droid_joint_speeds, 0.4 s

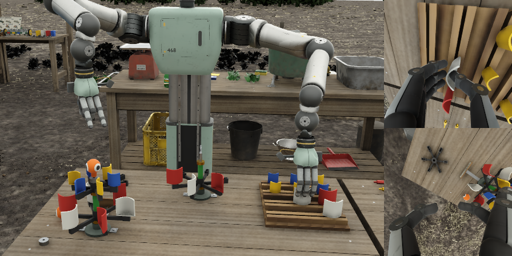R joints 119 42 -125 97 -74 19 106, 554 -289 1132, -1 -1 -100, 81 59 -1, 36, tips 0 -27 129, 23 99 133, 0 26 131, -23 102 129. L joints 77 58 -101 78 -56 -8 113, 594 440 921, 22 1 -98, -98 -5 -22, 4, tips 0 12 145, 23 -10 147, 0 -10 147, -23 -11 146. Torso joints 874. Base. Camera 1872 167 1550, -95 -7 -31, -8 100 1

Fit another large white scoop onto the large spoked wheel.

[0.00, 0.00, 0.00, 0.00, 0.00, 0.00, 0.00, 0.72, 0.000, 0.000, 0.000, 0.000, 0.000, 0.000, 0.000, 0.000, 0.000, 0.000, 0.000, 0.000, 0.02, 0.01, 0.01, 0.02, -0.02, 0.00, 0.01, 1.00, 0.000, 0.002, 0.001, 0.000, 0.007, 0.000, 0.000, 0.003, -0.001, 0.000, 0.004, 0.000, 0.000, 0.000, 0.000, 0.000]
